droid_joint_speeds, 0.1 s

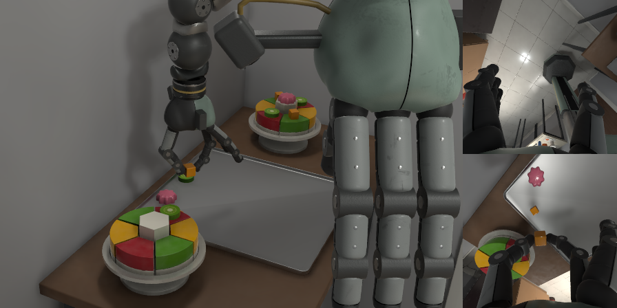R joints 89 51 -116 87 -63 0 -78, 534 -366 140, 0 0 -100, -91 -42 0, 16, tips 0 -17 145, 23 95 135, 0 17 147, -23 95 135. L joints -11 137 23 116 -71 43 -132, 431 358 515, 0 0 -100, 0 -100 0, 126, tips 0 76 145, 23 -74 147, 0 -74 147, -23 -74 147. Torso joints 863. Base. Camera 542 699 741, -7 -88 -47, -100 6 4

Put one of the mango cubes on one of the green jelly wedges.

[-0.10, -0.73, 0.07, -0.66, -0.03, 0.19, -0.14, 0.99, 0.000, 0.000, 0.000, 0.000, 0.000, 0.000, 0.000, 0.000, 0.000, 0.000, 0.000, 0.000, 0.01, 0.00, 0.00, 0.01, 0.00, 0.00, 0.00, 0.00, 0.000, 0.000, 0.000, 0.000, 0.000, 0.000, 0.000, 0.000, 0.000, 0.000, 0.000, 0.000, 0.000, 0.000, 0.000, 0.00]
